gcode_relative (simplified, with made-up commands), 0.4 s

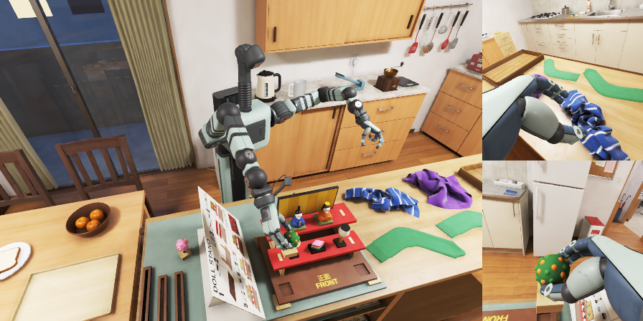R 720 -285 311, 51 39 -76, 67 -74 7, 38, tips 13 12 105, 20 64 105, 5 61 105, -8 36 47. L 522 401 262, 39 -51 -77, -79 -61 0, 50, tips 13 -8 105, 20 -71 106, 6 -71 106, -8 -34 55. Base. Camera 1013 -612 942, -67 40 -62, 54 84 -3

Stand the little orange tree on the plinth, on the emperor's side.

T1 G91 G1 X11.9 Y-6.1 Z-74.0 A0.2 B-0.7 C0.1 S22.1
T2 G91 G1 X0.0 Y0.0 Z0.0 A0.0 B0.0 C0.0 S50.6
